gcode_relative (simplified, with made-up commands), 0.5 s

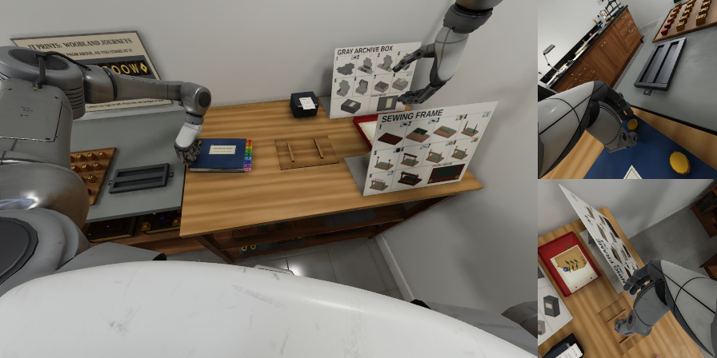R 666 -275 1236, 54 36 -76, -53 -55 -64, 60, tips 12 13 134, 25 88 135, 7 89 136, -11 89 131. L 537 389 942, -1 0 -100, 95 -32 -1, 32, tips 15 -27 134, 26 -75 135, 7 -75 135, -11 -43 71. Base. Head 9 57. Camera 126 11 1505, 53 9 -84, 16 -99 0

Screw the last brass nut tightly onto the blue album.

T1 G91 G1 X-0.2 Y0.4 Z0.2 A0.0 B0.0 C0.0 S59.2
T2 G91 G1 X-1.2 Y1.6 Z-1.0 A0.1 B0.1 C57.3 S32.5
